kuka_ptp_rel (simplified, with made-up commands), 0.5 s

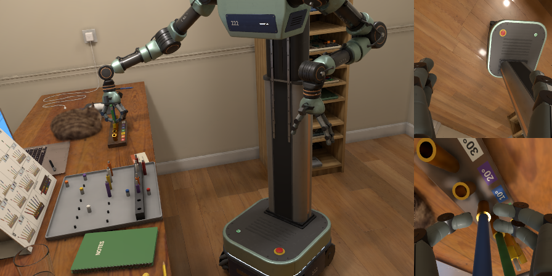R joints 7 50 53 63 -73 -146, 400 -617 802, 10 14 -99, -42 90 9, 24, tips 0 -21 129, 12 20 131, -12 20 131. L joints -57 14 141 8 -83 101, 131 259 841, 0 0 -100, 0 -100 0, 126, tips 0 75 145, 12 -74 147, -12 -74 147. Torso joints 788. Base. Camera 1278 929 1429, -63 -67 -40, -70 71 -9

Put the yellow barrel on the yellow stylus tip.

R: PTP_REL {A1 -10.09, A2 13.31, A3 13.68, A4 13.40, A5 -1.66, A6 9.32}
L: PTP_REL {A1 0.11, A2 -0.19, A3 -0.08, A4 -0.09, A5 -0.07, A6 -0.16}
